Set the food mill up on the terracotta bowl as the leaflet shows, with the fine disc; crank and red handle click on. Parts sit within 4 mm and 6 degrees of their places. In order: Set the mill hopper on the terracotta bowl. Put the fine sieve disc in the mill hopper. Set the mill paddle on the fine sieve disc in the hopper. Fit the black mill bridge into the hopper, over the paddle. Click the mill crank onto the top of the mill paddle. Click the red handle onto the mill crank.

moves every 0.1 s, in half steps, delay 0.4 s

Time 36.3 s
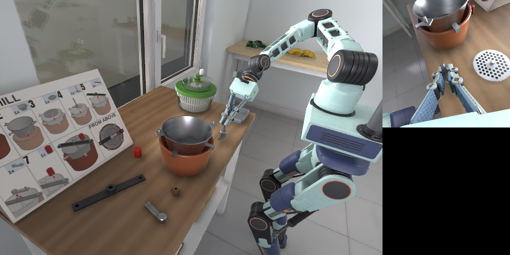C533 R545607441453569445424500565008e646521518

R469408474498510501500e491438471
R463412469498510501500e478436469
R453422458498510501500e460434463
R446436449498510501500e445430455
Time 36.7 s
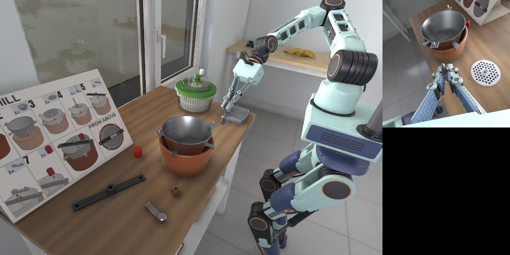C533 R543587439450570449428500570008e650509514

R433454441498510501500e429424442
R429474437498510501500e417422429
R427496434498510501500
R429516437501510502500
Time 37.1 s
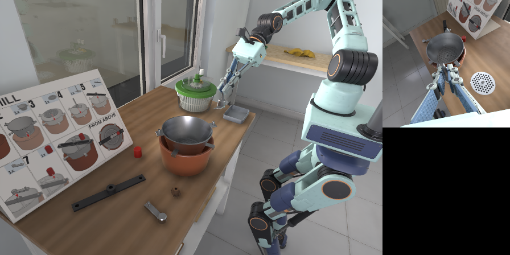C533 R535568432446570453434500575008e645494506

R435536443501508502500
R444550451500506503500
R460562469
R477570483
